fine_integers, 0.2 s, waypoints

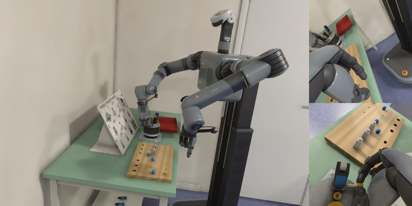R 422 -102 98, -26 -26 -93, 15 94 -31, 0, tips 17 33 108, 25 55 109, 6 44 68, -13 41 60. L 325 380 172, -1 0 -100, 17 99 0, 6, tips 17 -30 124, 25 -62 125, 6 -44 75, -13 -40 67. Base. Camera 692 1313 679, -20 -94 -29, -98 18 8
42216,-10195,9769,-2723,-28564,4264,0,1670,3326,10767,2463,5484,10946,560,4405,6819,-1334,4131,6035,32508,37959,17184,-2712,-31227,16,609,1655,-3039,12359,2489,-6236,12491,560,-4359,7486,-1309,-4011,6666,0,0,0

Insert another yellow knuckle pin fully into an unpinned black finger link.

42115,-10212,9764,-2668,-28448,4321,0,1735,3638,10650,2465,5146,10740,560,4397,6783,-1347,4128,5995,32522,37977,17175,-2711,-31226,17,588,1592,-3043,12357,2452,-6244,12489,560,-4360,7497,-1327,-4001,6616,5,0,-2
